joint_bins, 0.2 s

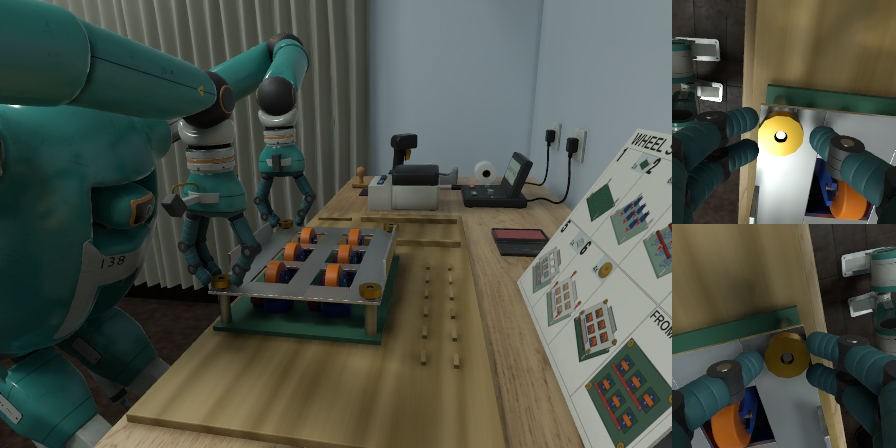R joints 130 71 -88 129 103 -79 -85, 396 -135 847, -1 0 -100, -98 19 1, 27, tips 0 -22 144, 12 22 146, -12 22 146. L joints 145 72 -106 131 -75 69 85, 395 143 847, 1 0 -100, 100 6 1, 33, tips 0 25 146, 12 -24 147, -12 -24 146. Torso joints 335. Base. Camera 680 -649 1083, -22 93 -29, 98 22 -4

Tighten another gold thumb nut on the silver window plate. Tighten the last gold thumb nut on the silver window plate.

126 127 131 127 129 126 38 63 128 126 128 128 130 128 128 129 128 136 127 118 128 130 123 216 66 128 128 128 128 128 128 128 128 128 128 128 128 128
